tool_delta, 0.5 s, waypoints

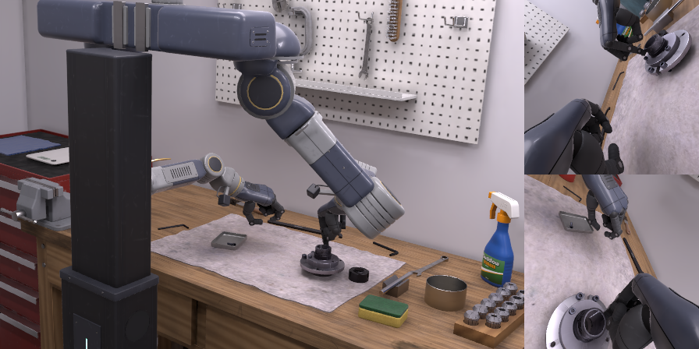R 193 608 1623, 1 100 -1, -33 1 95, 0, tips 21 44 80, 17 46 124, 6 44 74, -10 40 66, -22 39 60. L 40 605 1757, 24 91 34, -96 27 -4, 8, tips 17 -30 106, 18 -64 108, 7 -43 74, -10 -40 66, -21 -39 60. Base. Camera 677, 1 26 97, 100 -4 0

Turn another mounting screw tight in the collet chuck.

R495507498499500380500t501500500i500502501m500500500r500500500l500500501 L499501500500500500501t500500500i500501500m500500500r500500500l500500500 B500500500
